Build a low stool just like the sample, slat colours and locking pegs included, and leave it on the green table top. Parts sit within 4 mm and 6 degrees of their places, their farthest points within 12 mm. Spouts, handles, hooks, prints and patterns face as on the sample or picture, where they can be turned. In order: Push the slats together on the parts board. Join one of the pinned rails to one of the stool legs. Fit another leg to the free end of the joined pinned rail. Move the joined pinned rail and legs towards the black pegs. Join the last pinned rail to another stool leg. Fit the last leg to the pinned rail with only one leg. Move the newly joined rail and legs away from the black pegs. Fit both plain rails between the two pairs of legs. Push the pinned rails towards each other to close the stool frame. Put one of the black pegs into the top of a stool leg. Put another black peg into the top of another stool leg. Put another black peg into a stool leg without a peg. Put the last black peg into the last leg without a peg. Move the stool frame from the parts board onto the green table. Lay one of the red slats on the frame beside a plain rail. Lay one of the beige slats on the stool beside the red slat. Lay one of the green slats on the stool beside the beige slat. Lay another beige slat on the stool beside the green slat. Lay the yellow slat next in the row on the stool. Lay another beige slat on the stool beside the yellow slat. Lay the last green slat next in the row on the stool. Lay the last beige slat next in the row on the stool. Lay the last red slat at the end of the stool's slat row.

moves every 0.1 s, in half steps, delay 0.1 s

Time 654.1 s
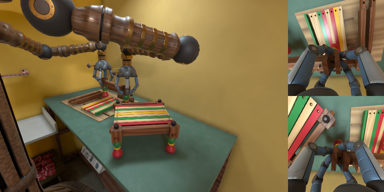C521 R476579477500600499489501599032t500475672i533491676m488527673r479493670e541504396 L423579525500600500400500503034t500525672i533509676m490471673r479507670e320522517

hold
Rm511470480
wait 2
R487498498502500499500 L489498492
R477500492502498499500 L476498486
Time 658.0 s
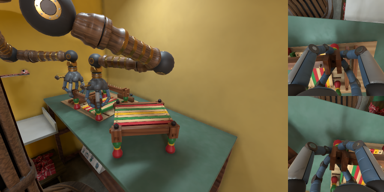C521 R431598461500600494475506597032t500473674i532488675m487524672r478490670e524521420 L374597502496600497401496490034t500528673i533511675m489474672r478510670e272526500

R472500516 L528500475
hold
hold
hold
R483500507 L518498483495500496500
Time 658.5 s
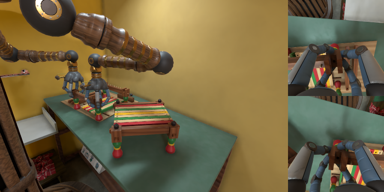C521 R430598462501600494475506597032t500471674i532487675m487522671r478488670e523521421 L374597501496600497401495491034t500529674i533512675m488476672r478512670e273526500

R490498503502502503500 L513498490494504494500
R489498504501504502500 L513498495495504496500
R484498504501506502500 L511498496496502497500
R484500504 L513500495496502497500
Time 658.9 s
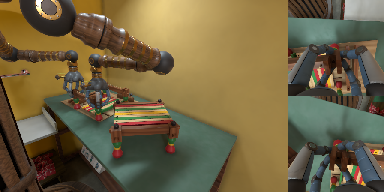C521 R430598461500600493475507597032t500472674i532488675m487524672r478489670e523521421 L374597502496600495400496494034t500528673i533511675m488475672r478510670e273525500

R485500506502504503500 L512500493
hold
hold
R490502503t500512494i475509487m505482490r515508493 L512502489498502497500t500489494i475492487m505517490r514493492
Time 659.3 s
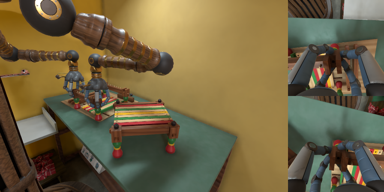C521 R430598461499600493477507597032t500472674i532488675m487524672r478490670e523522420 L374597503496600494400496495034t500528673i533511675m488474672r478510670e273525500

R494500501501500502500t500504498i491503497m504494497r505503498 L509500488497502495500t500496498i491497496m503506497r505497498
R494500501t500499500i501500500m500501500r499500500 Lt500501500i501500500m500499500r500500501
Rt500499500 Lt500501500i501500500m501499500r499500500
Rt500499500i501501500m501502500r499501500 Lt500501500i501499500m501498500r499499500
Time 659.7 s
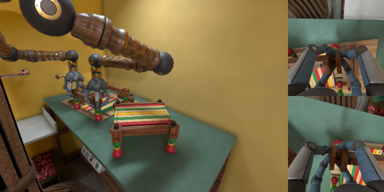C521 R430597462499600493476506597035t500470674i533487676m486524672r476488670e523522420 L374597503497600494400497496037t500530674i534512676m487474672r477512670e272525500

R496498500t500499499i502502499m501503500r498502500 L508500493t500501500i502498500m501497501r499497500
R497486499t500494500i506504500m503510502r492504502 L506488494t500505500i506496500m503490502r491496502
R496470497t500484503i515508502m508520505r479508506 L506472494t500517503i515492502m507481505r477495506
R498448497t500478504i518510503m510522506r472509507e504472511 L503450496t500522504i516491502m509480505r471488507e503474514
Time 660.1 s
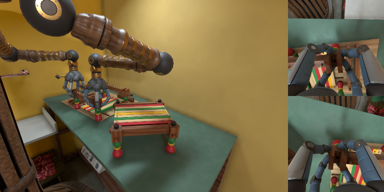C521 R429596462499600493477506597048t500464675i538490676m488531673r470489672e524521421 L375595502498600493400498496049t500536674i539509676m489467674r470511672e273525501

R501432497t500484503i512508502m508517504r473510505e506462515 L499434498t500516504i511493502m508485504r475488506
R497426504500496500500t500495501i505505501m505509502r489505502e504460519 L496426505500504500500t500505502m505492502r490493503
R491428512500490500500m503505501r500502501 L490430515499512498500i502498501m503496501r500499501
R477444540501476502500 L473456542499534498500t500498500
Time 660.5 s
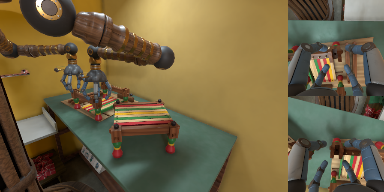C521 R429581463499600494474505597085t500446679i552499678m498551678r444500678e524512425 L375581503498600493400498498085t500554679i552501678m499450678r444500679e271516504

R460466568501462502500 L459488566500554496500m501498500r502500500e467456493
R450492583503454501500m501501500 L453518579502562495500e462456489
R447512585504452503500 L451538580503564494500e467468486
R447520585504450503500 L453546576503564494500
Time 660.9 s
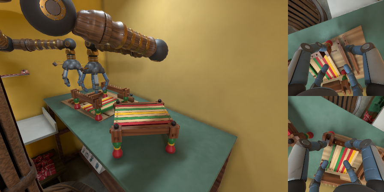C521 R420576478499600495447504585086t500447679i552500678m500553679r447500679e513507440 L366580518499600494408502538086t500553679i553500679m500448679r447500679e263507501

R449520586505450502500 L455544575504564495500
R450522587506450503500e438490553 L456546577504564495500
R450522587506450503500 L454546578504564495500
R448522591505448502500 L454546578507564496500
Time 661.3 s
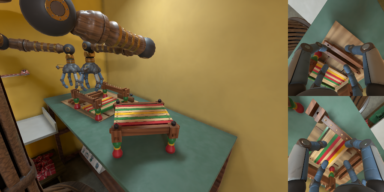C521 R408580499499600496419502558086t500447679i552500678m500553679r447500679e498505453 L356591536501600495438505578086t500553679i553500679m500447679r447500679e260506499

R443524596505446502500 L457544574507562496500e501496502
R443524598506444503500 L461538565505554497500e505496504
R443524598507444501500 L472526543503538498500e507502505
R445526595507446501500 L485514522504522500500
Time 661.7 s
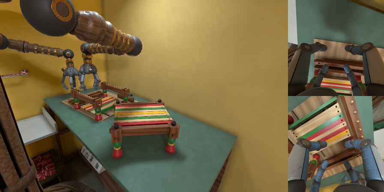C521 R395586521499600497402500519086t500447679i552500678m500553679r447500679e478504464 L346600552502600497477504597086t500553679i553500679m500447679r447500679e260505499

R449534586507450501500 L495504507
R461546570507460501500e415514520 L502498499
R478558539505476502500e441520510
R494560515504490500500
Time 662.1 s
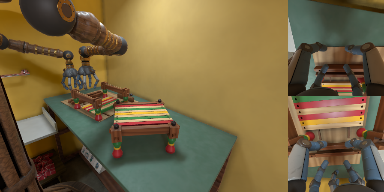C521 R384595539499600499401499485086t500447679i552500678m500553679r447500679e460507469 L345602555502600498483502599086t500553679i553500679m500447679r447500679e260505499

R502550503
R502532499
R502514495
R503504496
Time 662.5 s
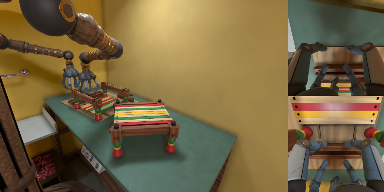C521 R384604540499600500402500483086t500447679i552500678m500553679r447500679e458511468 L345602555502600498483502599086t500553679i553500679m500447679r447500679e260505499

hold
hold
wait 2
R503496496 L503498496
L505496497
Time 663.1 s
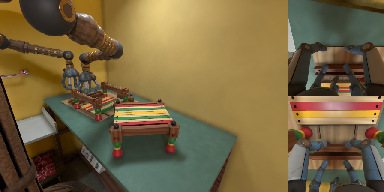C521 R384604540500600501401500483086t500447679i552500678m500553679r447500679e458511468 L345602554502600498483502599086t500553679i553500679m500447679r447500679e260506499

R503498496 L503496498
hold
hold
R500500496m500499500r501500500 Lt500499500i499500500m500501500r501500500
R499502498t500506500i494500500m500493500r507500500 Lt500493500i493500500m500506500r507500500
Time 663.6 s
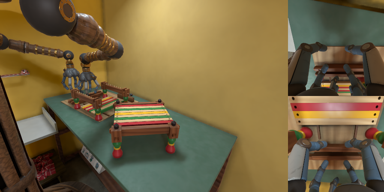C521 R385604540500600501401500483086t500447679i552500678m500553679r447500679e458511468 L346602555502600498483502599086t500553679i553500679m500447679r447500679e260506499

R499504498t500511500i489500500m500488500r512500500 Lt500488500i488500500m500511500r512500500
R499506498t500511500i489500500m500488500r512500500 Lt500488500i488500500m500511500r512500500
R499506498t500512500i489500500m500488500r513500500 Lt500488500i488500500m500512500r512500500
R499506498t500504500i490500500m500495500r506500500 Lt500495500i495500500m500510500r505500500
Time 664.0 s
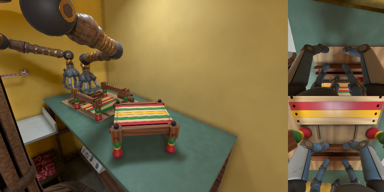C521 R384606540500600501401500483063t500459679i542500678m500541679r459500679e457512468 L346602555502600498483502599063t500540679i541500679m500458679r459500679e260506499

R500506500t500505500i496500500m500495500r506500500 Lt500496500i495500500m500505500r506500500
R500506500t500501500m500499500r501500500 Lt500497499i496500499m500503499r505500499
R499506498t500508497i491500496m500489495r512500495 Lt500488495i483500493m500514493r517500493
R500506496t500502500i498500500m500498500r501500500 Lt500498499i496500499m500504499r504500499
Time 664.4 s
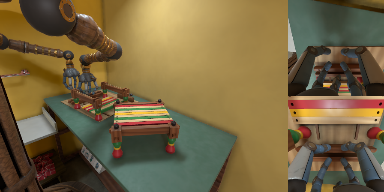C521 R384608541500600501401500483052t500464679i536500678m500536679r465500679e456513468 L346602555502600498483502599048t500533678i534500678m500466678r466500678e260506499

R501506497t500506498i491500497m500490497r510500496 Lt500493497i489500495m500512495r512500495
R501508497t500514494i480500491m500480491r520500490 Lt500506503i507500504m500494504r493500504
R503518496t500498502i503500502m500503502r496500502 Li507500503
R504526495 Lm500492504
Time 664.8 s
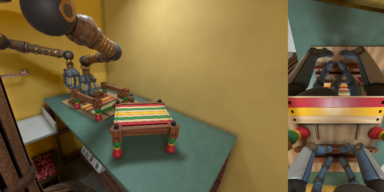C521 R384610540499600501401500483024t500476674i520500673m500520673r482500672e455515467 L346602555502600498483502599039t500530677i528500677m500472677r473500677e260506499

R506524494t500491504 Lr496500501
R507524492m500509503r491501503e492510498
R506522494i512500506e491508500
R503520498i515499508m500501500r499500500
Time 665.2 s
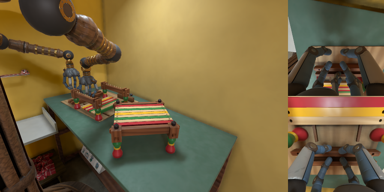C521 R384613540499600500401499483047t500467679i523501672m500533679r467500679e455515467 L346601554502600498483502599047t500534679i533500679m500467679r466500679e260506499

Ri518498510
Ri521498511
Ri523497512
Ri525497512
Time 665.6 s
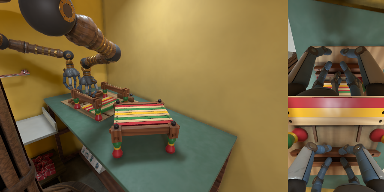C521 R385613540499600500401499483048t500467679i524502672m500534679r466500679e455515467 L346602554502600498483502599047t500534679i534500679m500467679r466500679e260506499

R503512496i527496513
R502500495502500499500i529496513
R500486496i522498509 L501498497
R499458498i493501497
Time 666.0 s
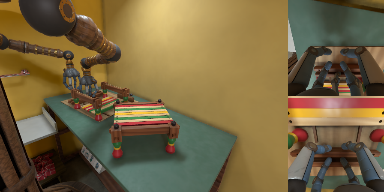C521 R385613540499600499401499483048t500467679i549498685m500534679r466500679e456515467 L346602555502600498483502599047t500534679i534500679m500467679r466500679e260506499

R500450496i485502494
R500458496i486502494
R499474498498500501500i493501497e491486505
Re489490504
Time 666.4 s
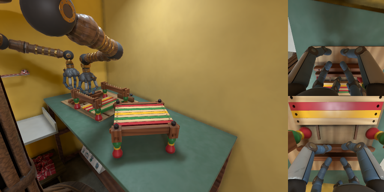C521 R384604540499600500401499483048t500466679i535500679m500534679r466500679e458511468 L346602554502600498483502599047t500534679i534500679m500467679r466500679e260506499

hold
hold
hold
R500508496
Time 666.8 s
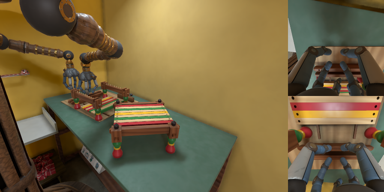C521 R384604540499600499401499483048t500466679i534500679m500534679r466500679e458510468 L346602554502600498483502599047t500534679i534500679m500467679r466500679e260506499

R499520498
R499530498502502499500
R499532498
R503532496
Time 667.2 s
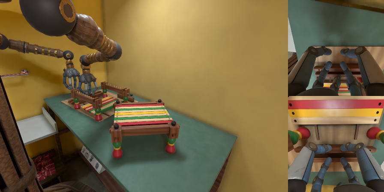C521 R384610540500600500401500484048t500466679i534500679m500534679r466500679e455514467 L346602554502600498483502599047t500534679i534500679m500467679r466500679e260506499

R504530495
R506524494
R506516494
R504510495
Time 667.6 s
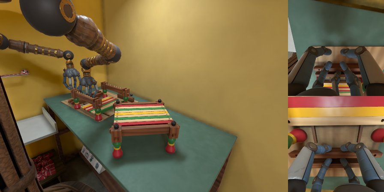C521 R385615540499600500401499484047t500466679i534500679m501533678r467499679e455517466 L346602554502600498483502599047t500534679i534500679m500467679r466500679e260506499

hold
Rm499502501r499501500
hold
Rt500503500i497500500m499499501r501501501
Rt500505500i495500500m499496501r503501501
